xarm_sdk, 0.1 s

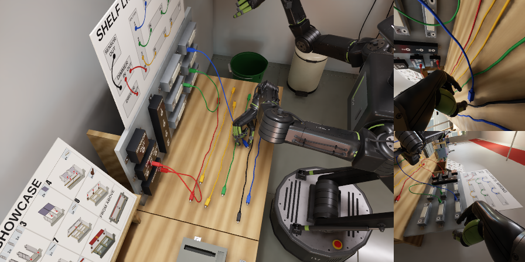R 585 -314 321, 74 17 -65, 11 92 37, 7, tips 15 31 124, 15 63 125, 6 43 75, -10 40 66, -22 39 59. L 458 100 32, -25 63 -73, -94 -35 1, 14, tips 15 -26 124, 15 -67 126, 7 -44 74, -10 -40 67, -21 -39 60. Base. Camera 393 819 1066, 20 -56 -80, -96 -28 -5
right.set_servo_cartesian([584.7, -313.8, 321.3, 150.5, 42.1, 152.5])
right.set_gripper_position(66)
right.move_thumb(14.7, 30.6, 124.1)
right.move_index(15.4, 62.8, 125.3)
right.move_middle(6.2, 43.4, 74.7)
right.move_ring(-9.8, 40.2, 66.3)
right.move_little(-21.6, 38.9, 59.2)
left.set_servo_cartesian([457.5, 100.3, 32.2, 179.1, 42.8, -69.9])
left.set_gripper_position(126)
left.move_thumb(15.1, -26.2, 124.4)
left.move_index(15.3, -67.4, 125.7)
left.move_middle(6.5, -43.6, 74.3)
left.move_ring(-9.9, -40.3, 66.5)
left.move_little(-21.4, -39.0, 59.7)
base.move(0.0, 0.0, 0.0)

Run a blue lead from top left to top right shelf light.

right.set_servo_cartesian([584.7, -313.7, 321.3, 150.5, 42.1, 152.5])
right.set_gripper_position(69)
right.move_thumb(14.5, 30.9, 124.3)
right.move_index(14.9, 63.4, 125.5)
right.move_middle(6.1, 43.3, 74.7)
right.move_ring(-9.8, 40.2, 66.5)
right.move_little(-20.9, 39.5, 59.3)
left.set_servo_cartesian([456.6, 97.6, 33.3, 179.7, 43.4, -66.5])
left.set_gripper_position(125)
left.move_thumb(15.2, -26.0, 124.4)
left.move_index(15.2, -67.6, 125.7)
left.move_middle(6.6, -43.5, 74.0)
left.move_ring(-9.9, -40.3, 66.6)
left.move_little(-21.2, -39.0, 59.8)
base.move(0.0, -0.2, 0.0)
